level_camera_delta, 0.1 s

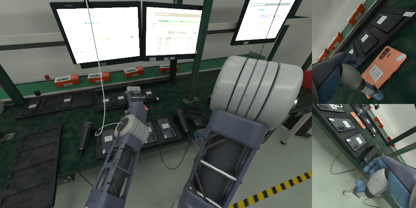R 213 581 428, 0 100 0, -30 0 95, 17, tips 14 19 91, 14 60 92, 5 37 62, -8 33 55. L -151 626 776, 5 100 2, 41 0 -91, 81, tips 13 10 103, 18 -89 104, 3 -89 105, -11 -90 102. Camera 1446, 0 61 79, 100 0 0

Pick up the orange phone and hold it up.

R500500500500500500499t500500500i500500500m500500499r500500500 L498504508501497500500t500500500i500500500m500500500r500501501
